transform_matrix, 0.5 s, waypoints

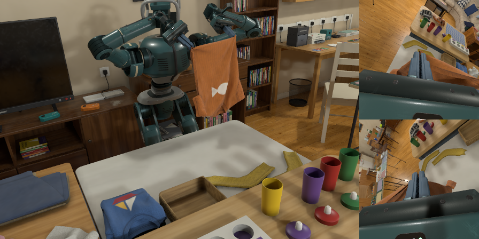R 448 -72 1234, 84 26 -48, -3 -86 -51, 3. L 414 182 1238, 87 2 -48, 15 -96 24, 3. Base. Camera 1586 -708 1496, -81 40 -42, 47 88 -6
right matrix: 0.549 -0.026 0.835 0.448 -0.440 -0.859 0.263 -0.072 0.710 -0.512 -0.483 1.234; gripper: 0.003
left matrix: 0.460 0.153 0.875 0.414 0.282 -0.959 0.019 0.182 0.842 0.238 -0.484 1.238; gripper: 0.003
base: 0.000 0.000 0.000

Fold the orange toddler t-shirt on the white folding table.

right matrix: 0.612 -0.102 0.784 0.409 -0.445 -0.864 0.235 -0.105 0.654 -0.493 -0.574 1.229; gripper: 0.005
left matrix: 0.566 0.103 0.818 0.393 0.254 -0.966 -0.054 0.149 0.784 0.238 -0.573 1.233; gripper: 0.005
